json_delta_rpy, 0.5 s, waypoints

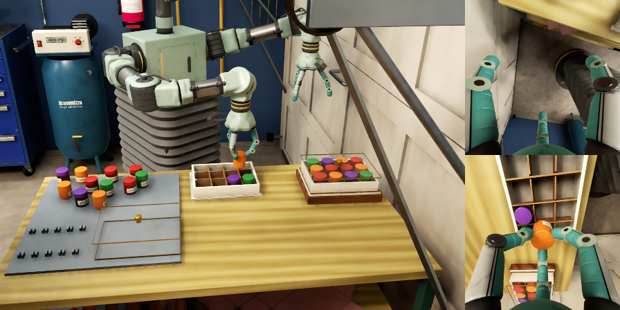R 546 -58 120, -1 0 -100, -41 91 0, 34, tips 0 -25 146, 22 13 146, -21 13 146. L 490 308 234, 0 0 -100, 22 -98 0, 142, tips 0 82 147, 71 -41 147, -71 -41 147. Base. Camera 1550 -906 769, -69 56 -45, 63 78 0

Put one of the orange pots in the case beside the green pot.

{"right": {"position": {"x": 5.9, "y": 25.2, "z": -20.1}, "rotation": {"roll": 0.1, "pitch": -0.1, "yaw": -6.1}, "grip": 0.14, "thumb": {"thumb_x": 0.0, "thumb_y": 9.9, "thumb_z": -3.8}, "index": {"index_x": -13.8, "index_y": -7.1, "index_z": -5.6}, "middle": {"middle_x": 14.7, "middle_y": -7.5, "middle_z": -6.1}}, "left": {"position": {"x": -0.1, "y": -0.3, "z": 0.1}, "rotation": {"roll": 0.1, "pitch": 0.0, "yaw": 0.0}}, "base": {"forward": -0.2, "left": 0.1, "turn_left": 0.0}}
